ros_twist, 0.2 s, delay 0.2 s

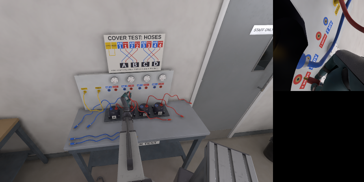R 424 -655 1065, -15 -91 38, 83 10 55, 0, tips 15 38 121, 16 61 122, 7 33 78, -8 29 73, -17 28 66. Base. Head -64 35. Camera -7 96 1696, 35 -74 -57, -90 -43 0

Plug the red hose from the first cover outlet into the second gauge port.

twist: {linear: {x: 0.030, y: 0.033, z: -0.023}, angular: {x: 0.43, y: -0.22, z: -0.08}}
gripper: {position: 0.000}
thumb: {thumb_x: 0.000, thumb_y: 0.000, thumb_z: 0.000}
index: {index_x: 0.000, index_y: 0.000, index_z: 0.000}
middle: {middle_x: 0.000, middle_y: 0.000, middle_z: 0.000}
ring: {ring_x: 0.000, ring_y: 0.000, ring_z: 0.000}
little: {little_x: 0.000, little_y: 0.000, little_z: 0.000}
cmd_vel: {linear: {x: -0.001, y: -0.004}, angular: {z: -0.01}}
head: {pan: 0.00, tilt: 0.00}
